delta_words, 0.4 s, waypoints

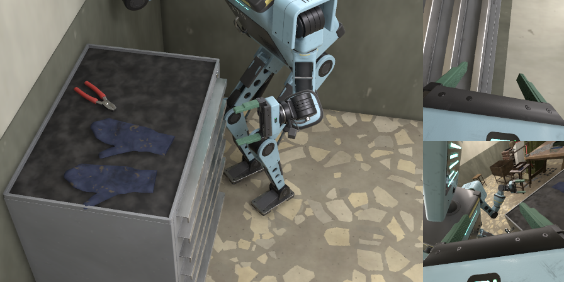R -182 989 1763, 80 29 -53, -59 18 -79, 110. L 73 1265 1315, -93 4 -36, -8 -99 10, 110. Camera 1382, 0 71 70, 100 1 0

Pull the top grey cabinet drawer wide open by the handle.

R right 0 L left 44 down 49 near 7 tipaway 6 cw 2 tipleft 5
